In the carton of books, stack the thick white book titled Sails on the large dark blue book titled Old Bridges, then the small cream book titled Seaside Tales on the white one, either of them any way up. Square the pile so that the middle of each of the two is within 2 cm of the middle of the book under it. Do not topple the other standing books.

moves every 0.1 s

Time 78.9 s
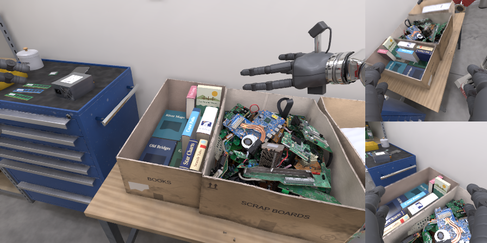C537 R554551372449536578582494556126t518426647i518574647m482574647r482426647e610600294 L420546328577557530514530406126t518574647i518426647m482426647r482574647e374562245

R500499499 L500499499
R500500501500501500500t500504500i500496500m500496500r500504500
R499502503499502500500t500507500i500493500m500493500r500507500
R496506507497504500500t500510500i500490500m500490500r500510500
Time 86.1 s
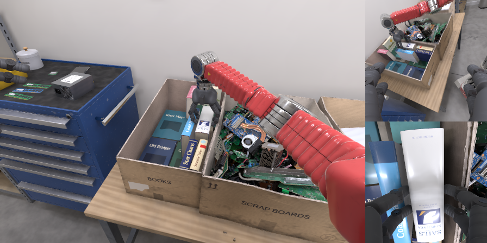C537 R522620413507600498595493470050t518468647i518535647m482536646r482470647e562571345 L420546327577557530514530406126t518574647i518426647m482426647r482574647e374562245

Rt500520494i500470491m500470492r500527491
Rt500532487i500453479m500453480r500542480
Rt500536484i500449474m500449475r500547475
Rm500450476
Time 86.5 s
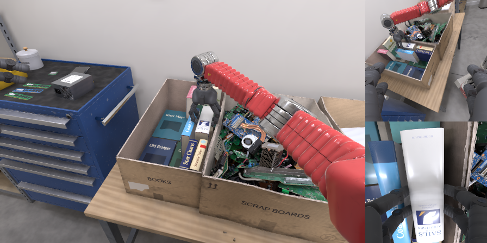C537 R522621413507600498595493471046t518470646i518532646m482534646r482472646e562571345 L420546327577557530514530406126t518574647i518426647m482426647r482574647e374562245

R500494500i500450475
R499490500501500501500
R496484500501497503500
R493480500501494504500
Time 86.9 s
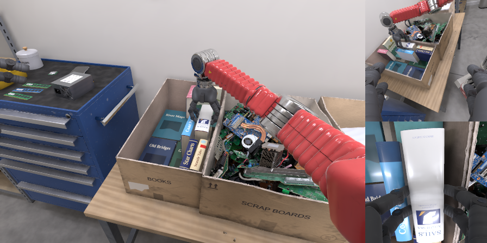C537 R521618413504600498596495473046t518470646i518532646m482534646r482472646e563570345 L420546327577557529514530406126t518574647i518426647m482426647r482574647e374562245

R489482500501492505500
R487484500501491505500
R489486500501493504500
R493485500501497503500
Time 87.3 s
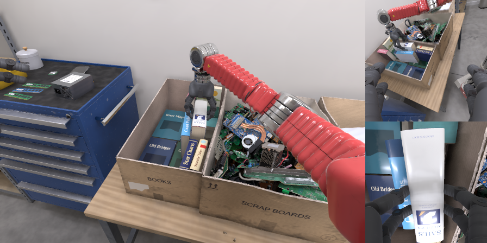C537 R516613413499600499599501484046t518470646i518532646m482534646r482472646e562569346 L420546327577557530514530406126t518574647i518426647m482426647r482574647e374562245

R500478498501500504500
R506468497501501505500e510496499
R514458496502502507500e518493499
R519453495502503509500e530484498
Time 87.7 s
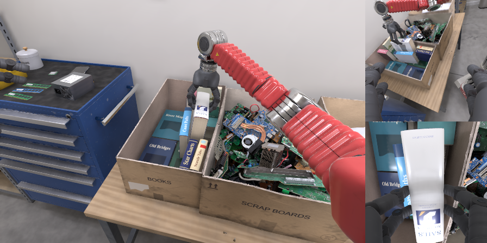C537 R519601413490600501598510482046t518470646i518532646m482534646r482472646e566567346 L420546327577557529514530406126t518574647i518426647m482426647r482574647e374562245

R523450494502504510500e538476497
R523453493501504511500e535480494
R518462494501503509500e524487495
R512474496501502506500
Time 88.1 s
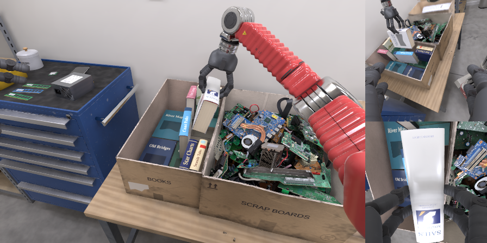C537 R527584411477597504595523477046t518470646i518532646m482534646r482472646e579559344 L420546327577557530514530406126t518574647i518426647m482426647r482574647e374562245

R506486498
hold
hold
hold
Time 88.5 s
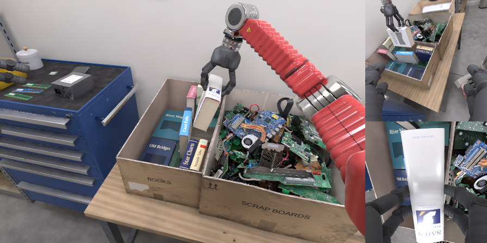C537 R528583411476597504594524477046t518470646i518532646m482534646r482472646e581558344 L420546327577557530514530406126t518574647i518426647m482426647r482574647e374562245

hold
R500495498
hold
hold
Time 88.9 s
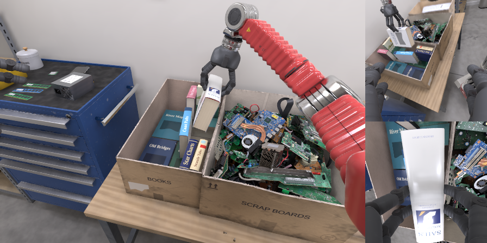C537 R528583411476597504594524477046t518470646i518532646m482534646r482472646e581558344 L420546327577557530514530406126t518574647i518426647m482426647r482574647e374562245

hold
R496494495501501503500
R489493491502501506500
R480493486503501510500
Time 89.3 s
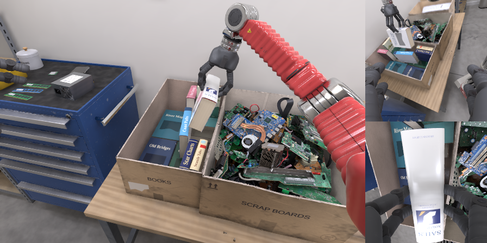C537 R524582409471596506592530476046t518470646i518532646m482534646r482472646e582559343 L420546327577557530514530406126t518574647i518426647m482426647r482574647e374562245

R472494482503502512500
R465500478502501511500
R461505476502501509500
R460511476501500506500
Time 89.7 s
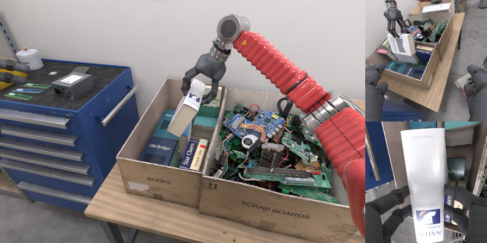C537 R510584401459591509587542475046t518470646i518532646m482534646r482472646e584565341 L420546327577557529514530406126t518574647i518426647m482426647r482574647e374562245

R460514477501500505500
R461517478501500504500
R462520478501500504500
R467524482501500503500
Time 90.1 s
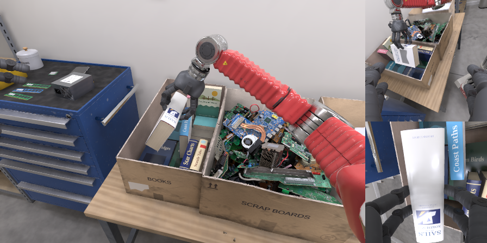C537 R491595391454588510585547476046t518470646i518532646m482534646r482472646e580572340 L420546327577557530514530406126t518574647i518426647m482426647r482574647e374562245

R471528486501500503500
R475532490e488522494
R480532492501500502500
R487529495501500503500
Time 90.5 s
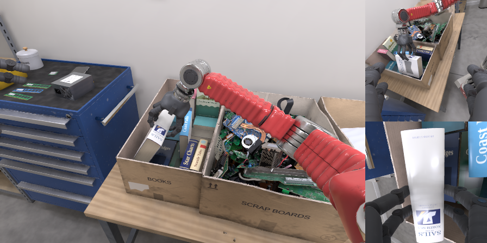C537 R480610388453588510584548476046t518470646i518532646m482534646r482472646e574581338 L420546327577557530514530406126t518574647i518426647m482426647r482574647e374562245

R493526496501500504500
R498522497502500504500
R501517498502500505500
R505513498502500507500
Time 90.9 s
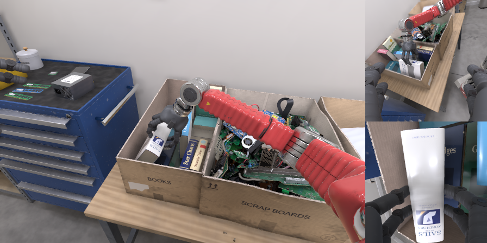C537 R479620387449585511582552476046t518470646i518532646m482534646r482472646e575586335 L420546327577557530514530406126t518574647i518426647m482426647r482574647e374562245

R508509498502500508500
R509506497503500509500
R509504497503500510500
R507503497502500509500
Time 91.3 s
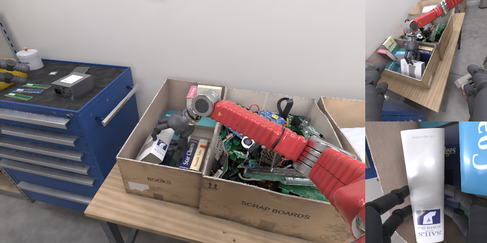C537 R482625387438577514574564478046t518470646i518532646m482534646r482472646e583590330 L420546327577557530514530406126t518574647i518426647m482426647r482574647e374562245

R504504498501500506500t500527490i500460484m500460485r500536485
R502502498501499503500t500509498i500485497m500485497r500513497
R500501498502499501500t500499500i500500501m500500501r500500501
R499500499502498501500r500499500
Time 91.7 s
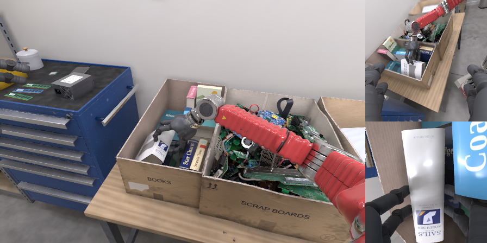C537 R482626387435574515571567481050t519469646i518535647m482536646r482470647e585591328 L420546328577557530514530406126t518574647i518426647m482426647r482574647e374562245

R499501499502498501500i500499500m500499500r500501500
R498502499i500499499m500499499r500501499
R497503499501499500500t500498500i500500499m500500499r500499499
R497503499t500494500i500503499m500504499r500494499
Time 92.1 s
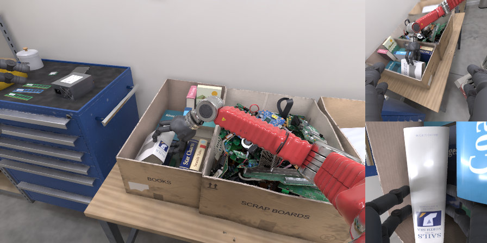C537 R482627387434573515571568483053t519468646i518537646m482538646r482469646e585591327 L420546328577557530514530406126t518574647i518426647m482426647r482574647e374562245

R497503500t500497500i500500499m500501500r500494500
R497503500500500499500t500495501i500502500m500504501r500493501
R496503500500500498500
R496503500500500498500t500494500i500504500m500506500r500494500
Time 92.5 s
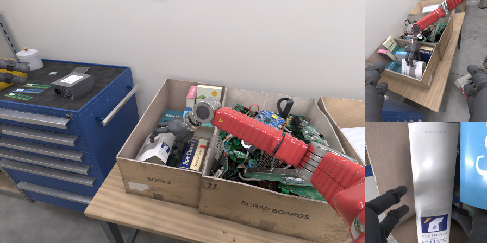C537 R480629387435575515573567483065t519462647i518543646m482543647r482462647e583592328 L420546328577557530514530406126t518574647i518426647m482426647r482574647e374562245

R496504500500500498500t500497500i500500501m500503500r500497500
R497505500499501497500t500495500i500502500m500505500r500495500
R496505501499503497500
R495505502500503497500t500494500i500501500m500504500r500494500
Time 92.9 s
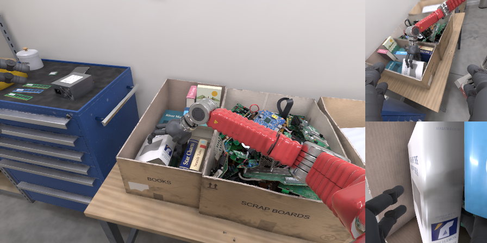C537 R479632388439577516575563480077t519457647i518549646m482551647r482457647e581593329 L420546328577557530514530406126t518574647i518426647m482426647r482574647e374562245

R496505501500503497500t500497500i500499500r500496500
R497506501499502496500t500494500i500501500m500504500r500494500
R496506500499501496500t500497500i500499500m500502500r500496500
R495506501499501495500t500494500i500502501m500504500r500494500
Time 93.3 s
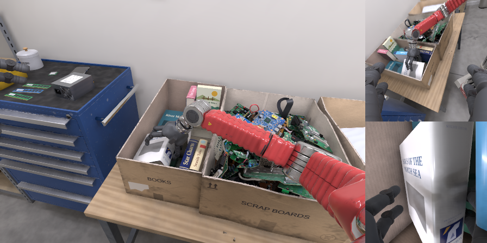C537 R477636388443581516578559478086t519451647i518553646m482556646r482451647e577593330 L420546328577557530514530406126t518574647i518426647m482426647r482574647e374562245

R496507501498500495500t500497500m500501500r500497500
R496508501498500494500t500495500i500503501m500504500r500495500
R495509500499500493500t500498500m500501500r500497500
R495509500499500493500t500495500i500503500m500503500r500494500
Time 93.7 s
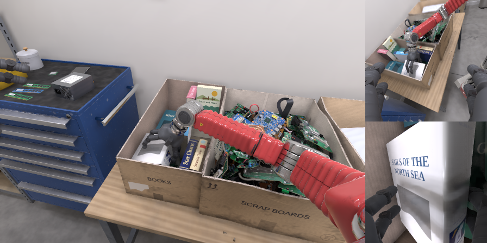C537 R475641389451586514583551476096t519446647i518559647m482561646r482446647e571594331 L420546327577557530514530406126t518574647i518426647m482426647r482574647e374562245

R496508501498500493500t500497500i500501500m500501501r500497500
R498506500498500493500t500494500i500502500m500503501r500495500
R499503500498500493500t500497500m500500501r500497500
R501500499499500494500t500495500i500503501m500502501r500494500
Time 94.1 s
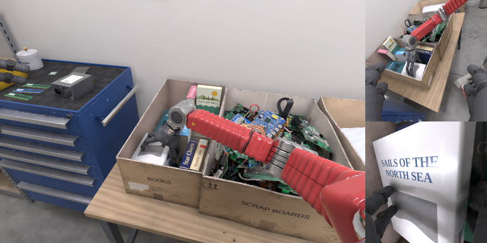C537 R475644389459591511587542475108t519441647i518565646m482567646r482441647e566593333 L420546327577557530514530406126t518574647i518426647m482426647r482574647e374562245

R502499499499500496500t500493500i500505501m500505501r500492500
Rt500491500i500506500m500507500r500490500
Ri500505500m500505500r500493500
R501499499500500499500i500501500m500499500
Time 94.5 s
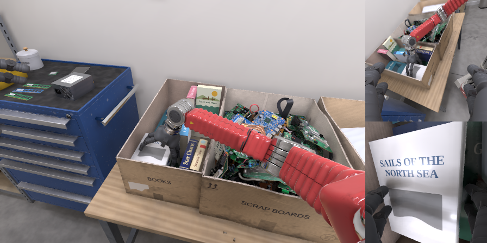C537 R475644389461592511588540475124t519431647i518571646m482574646r482431647e564592334 L420546328577557530514530406126t518574647i518426647m482426647r482574647e374562245

Ri500498500m500496500
Rm500496500
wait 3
R500499500
hold
hold
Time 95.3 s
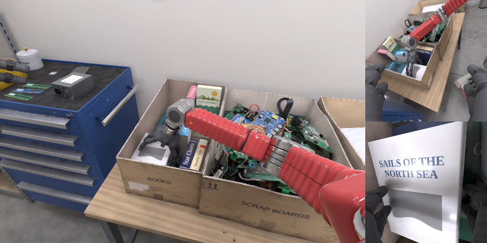C537 R475644389462592511588539475122t519431647i518569647m482569647r482431647e564592334 L420546328577557530514530406126t518574647i518426647m482426647r482574647e374562245

hold
R500493499500500499500t500497500i500503500m500503500r500497500
R499487500499500497500
R498476500499500495500
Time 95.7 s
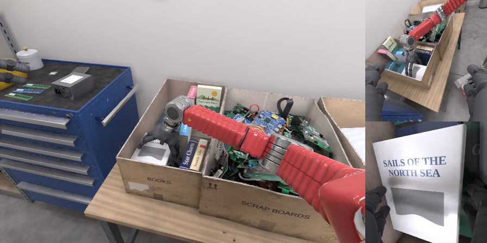C537 R475641389465593510589537474126t519428647i518572646m482572646r482428647e563591335 L420546328577557530514530406126t518574647i518426647m482426647r482574647e374562245

R497466499498499494500
R497457499498498494500
R498453498499496494500
R502455496500493495500
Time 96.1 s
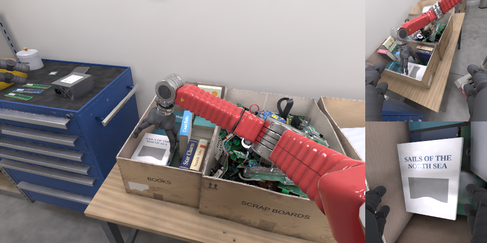C537 R474623389473596507593528478126t519428647i518572646m482572647r482428647e558583340 L420546328577557530514530406126t518574647i518426647m482426647r482574647e374562245

R507459494501491496500
R514468492502488497500e508489504
R518476489503485497500
R520481488504483497500
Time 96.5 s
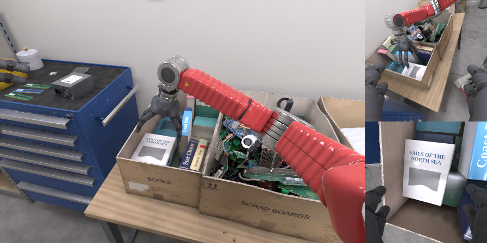C537 R480611385476597506597524498126t519428647i518572646m482572647r482428647e562578343 L420547328577557530514530406126t518574647i518426647m482426647r482574647e374562245

R520483488505482498500
R518489489505483498500
R516493490505483497500
R515497491505483497500
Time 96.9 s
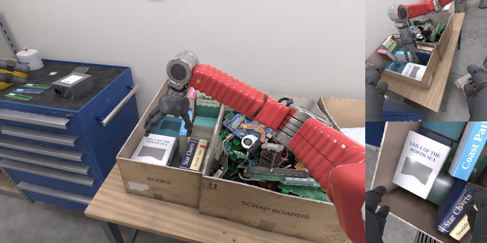C537 R488607381478597508595519525126t519428647i518572646m482572647r482428647e570575342 L420547328577557530514530406126t518574647i518426647m482426647r482574647e374562245

R513499492506483497500
R512500492506484497500
R513499492506483497500
R513499492506483497500
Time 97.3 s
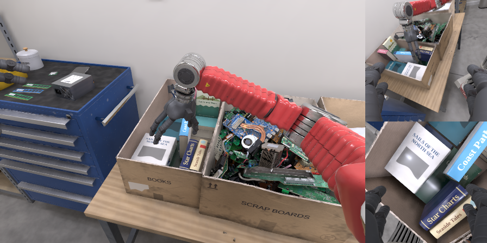C537 R493607378480597512586512549126t519428647i518572646m482572647r482428647e577573341 L420547328577557530514530406126t518574647i518426647m482426647r482574647e374562245

R513500492506484497500
R513500492506483497500
R512499492505483497500
R513499492505483497500
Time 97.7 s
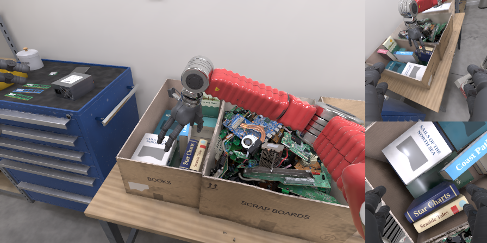C537 R498608374481597515571503570126t519428647i518572646m482572647r482428647e583571339 L420546328577557530514530406126t518574647i518426647m482426647r482574647e374562245

R513500491506483498500
R513500491506483498500
R513499492506484497500
R513499493506484497500
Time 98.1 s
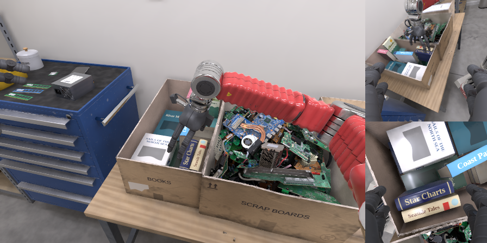C537 R504608371481596519551493586126t519428647i518572646m482572647r482428647e591569336 L420546328577557530514530406126t518574647i518426647m482426647r482574647e374562245

R513500492506484497500
R512500492505485497500
R511499493505485498500
R508499495504489498500
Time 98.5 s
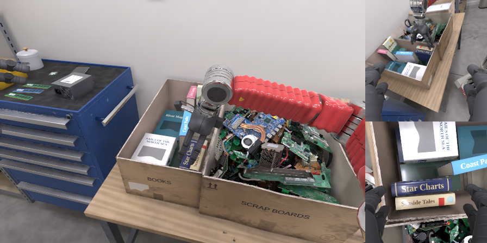C537 R509608368480595523530484594126t519428647i518572646m482572647r482428647e598566333 L420546328577557530514530406126t518574647i518426647m482426647r482574647e374562245

R506499497502493499500
R503499498
R501499499500499500500
hold
hold
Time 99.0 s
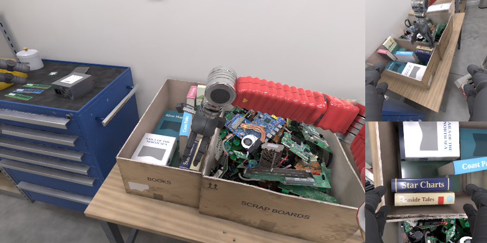C537 R510609368479595523525483595126t519428647i518572646m482572647r482428647e600565332 L420546328577557530514530406126t518574647i518426647m482426647r482574647e374562245

R501506498
R502514498
R502518498
R502517498
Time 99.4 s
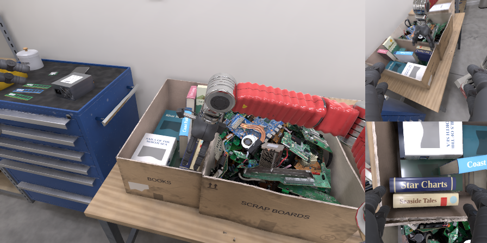C537 R510614367479595523525483595126t519428647i518572646m482572647r482428647e601566331 L420546328577557530514530406126t518574647i518426647m482426647r482574647e374562245

R501512499
R501507500
R501502504
R503500507
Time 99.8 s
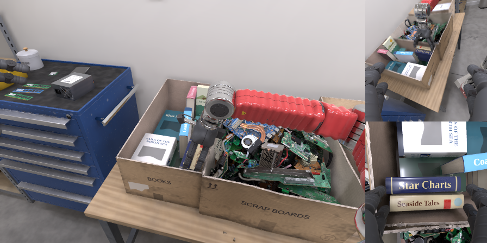C537 R510618368479595523526483595126t519428647i518572646m482572647r482427647e601567331 L420546328577557530514530406126t518574647i518426647m482426647r482574647e374562245

R502500502r500501500
R500501497
R499502496r500503501
R500503500r500502501
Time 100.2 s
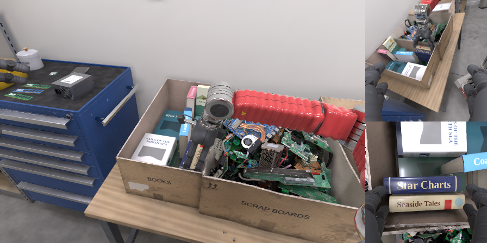C537 R511619368479595523526483595126t519428647i518572646m482572647r482427646e601567331 L420546328577557530514530406126t518574647i518426647m482426647r482574647e374562245

R502502504r500501500
R503500508
R505498514
R507498519r500504501
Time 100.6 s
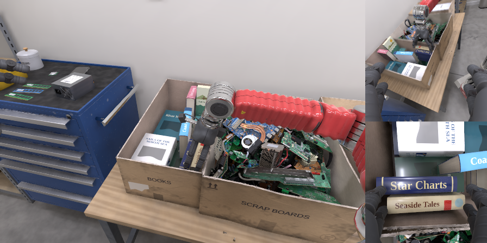C537 R512620372479595523526483595126t519428647i518572646m482572647r482425645e601567331 L420546328577557530514530406126t518574647i518426647m482426647r482574647e374562245

R508498523r500504502
R509498525r500504502
R509498526501500500500r500504502
R509499527r500505502
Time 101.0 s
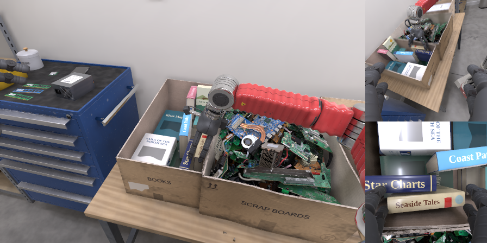C537 R515620383479595523526483595126t519428647i518572646m482572647r482427646e600567331 L420546328577557530514530406126t518574647i518426647m482426647r482574647e374562245

R509499526
R510499526
R509499525
R508498525r500504501
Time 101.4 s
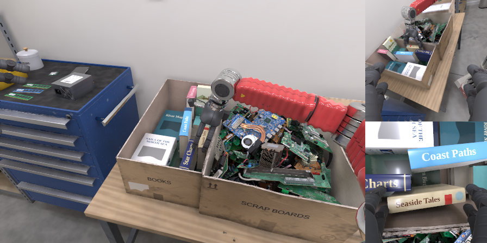C537 R519620394479595523526483595126t519428647i518572646m482572647r482428647e598567333 L420546328577557530514530406126t518574647i518426647m482426647r482574647e374562245

R507499521
R506499517r500504501
R505498511
R503498507r500503501
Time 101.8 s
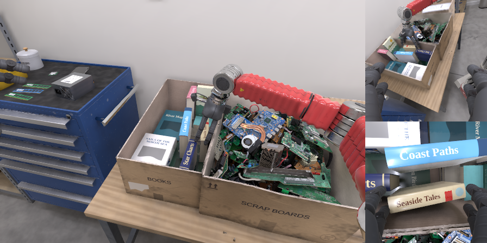C537 R522620402479595523525483595126t519428647i518572646m482572647r482429647e596567334 L420546328577557530514530406126t518574647i518426647m482426647r482574647e374562245

R501497502
R499495499r500502501
R497488497
R496481496500501500500
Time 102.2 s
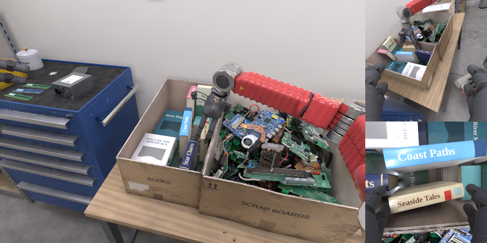C537 R521618402479595523526483595126t519428647i518572646m482572647r482429647e595567335 L420546328577557530514530406126t518574647i518426647m482426647r482574647e374562245

R496479499500504500500
R497482502499507500500t500501500i500498500m500498500r500500499
R498487504498512500500t500505500i500494500m500495500r500503499
R500494506497515500500t500508500i500491500m500492500r500506499
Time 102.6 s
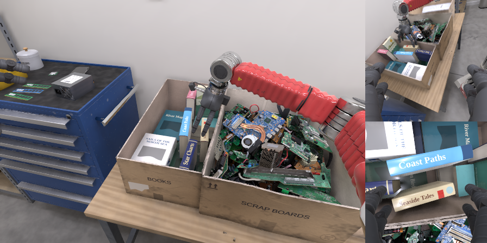C537 R520611403482595524536484592123t519430647i518569647m482570647r482432647e593565336 L420546328577557530514530406126t518574647i518426647m482426647r482574647e374562245

R501497507497517500500t500510500i500490500m500490500r500509500
R500498506498518500500t500509500i500490500m500489500r500510500
R500499506498518500500t500507500i500490500m500489500r500510500
R501499507497517500500t500506500i500489500m500489500r500511500
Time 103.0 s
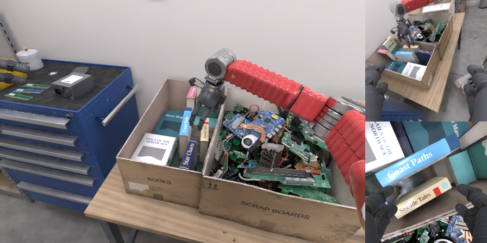C537 R520610406488596524558488580099t519442647i518557647m482557647r482443647e588566339 L420546328577557530514530406126t518574647i518426647m482426647r482574647e374562245

R501499507497518500500t500506500i500489500m500489500r500511500
R501499507497518500500t500506500i500489500m500489500r500511500
R500499507497518500500t500507500i500489500m500489500r500511500
R501498507498518500500t500508500i500488500m500489500r500512500
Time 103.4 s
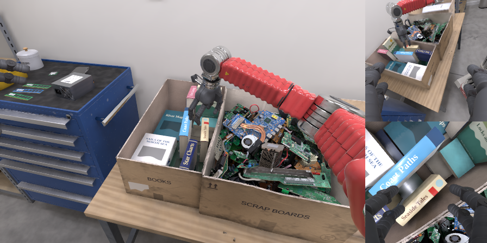C537 R520610409494598521578491562078t519450647i518543647m482543647r482456647e583567341 L420546328577557530514530406126t518574647i518426647m482426647r482574647e374562245

R501499506498517500500t500509500i500488500m500488500r500512500
R501499507497517500500t500509500i500488500m500488500r500512500
R500499507497517500500t500508500i500495500m500494500r500505500
R501499507498518500500t500509500i500495500m500495500r500505500
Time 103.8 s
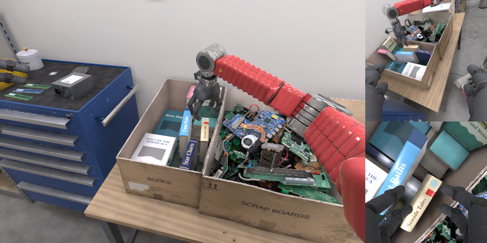C537 R521611413499598518591494540054t519461647i518531647m482531647r482469647e577567343 L420546328577557530514530406126t518574647i518426647m482426647r482574647e374562245

R501499507498518500500t500510500i500496500m500496500r500504500
R501498507497518500500t500506500i500497500
R501498507497517500500t500506500
R501498507497517499500t500504499i500496499m500495499r500505499
